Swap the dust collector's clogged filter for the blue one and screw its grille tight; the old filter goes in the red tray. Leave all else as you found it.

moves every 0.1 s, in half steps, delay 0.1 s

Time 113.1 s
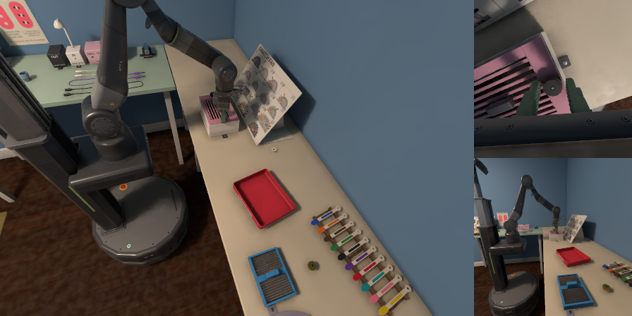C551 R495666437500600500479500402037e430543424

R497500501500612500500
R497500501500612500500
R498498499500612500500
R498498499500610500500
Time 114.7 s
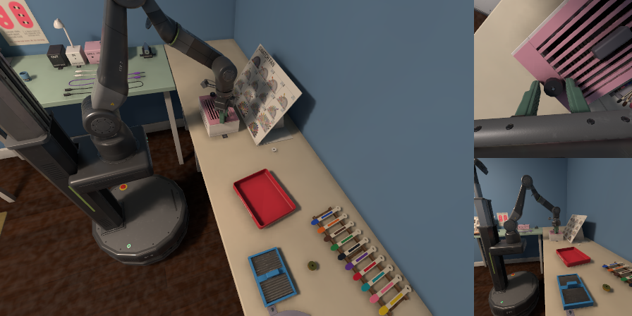C551 R495666437500600500538500593037e430543424

R498498499500610500500
R498500499501604498500
R498500499501564498500
R498498499500522500500
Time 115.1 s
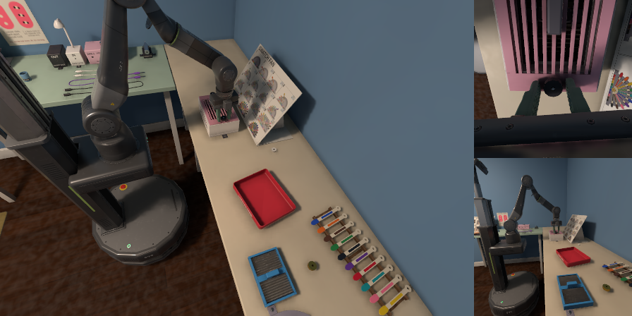C551 R495666437500600500596500529037e430543424

hold
hold
R498498499500500500463
hold
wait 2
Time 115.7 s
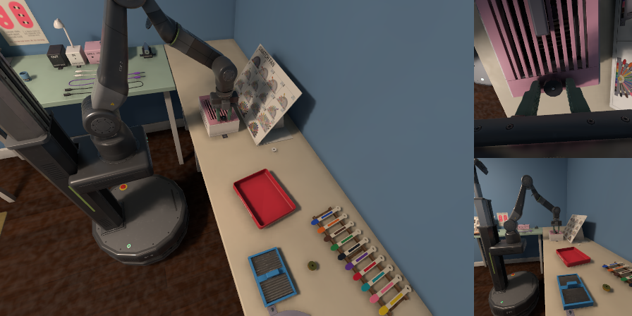C551 R495666437500600500597500525036e430543424

hold
hold
R497498501500492500500
R497498501500452500500
